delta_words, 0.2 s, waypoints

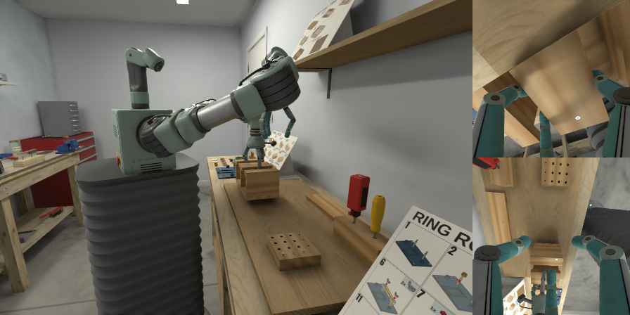R 132 101 809, 0 100 0, -96 0 27, 75, tips 0 -45 146, 39 23 147, -39 23 147. L 95 297 1118, 0 100 0, 18 0 -98, 85, tips 0 73 145, 29 -28 146, -25 -29 145. Base. Camera 462, 0 22 97, 100 1 0

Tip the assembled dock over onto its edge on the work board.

R left 1 open 1t500500500i500500500m500500500 L left 1 up 3 tipaway 0 close 15t500456499i501533494m500536493 B498498501
